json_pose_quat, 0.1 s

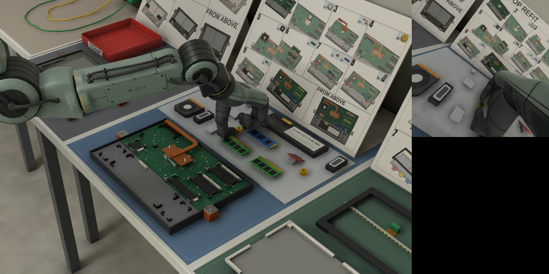R 708 38 -1, 0 0 -100, 93 37 0, 10, tips 23 35 129, 24 77 130, 8 52 89, -14 48 80. Base. Camera 351 -1024 790, 21 79 -58, 96 -27 -3
{"arm": {"position": [0.708, 0.038, -0.001], "rotation": [0.001, 0.561, 0.828, -0.002], "gripper": 0.010, "thumb": [0.023, 0.035, 0.129], "index": [0.024, 0.077, 0.130], "middle": [0.008, 0.052, 0.089], "ring": [-0.014, 0.048, 0.080]}, "base": [0.000, 0.000, 0.000]}

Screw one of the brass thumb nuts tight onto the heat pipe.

{"arm": {"position": [0.708, 0.038, -0.002], "gripper": 0.009, "thumb": [0.023, 0.037, 0.129], "index": [0.024, 0.076, 0.130], "middle": [0.008, 0.052, 0.090], "ring": [-0.014, 0.049, 0.079]}}
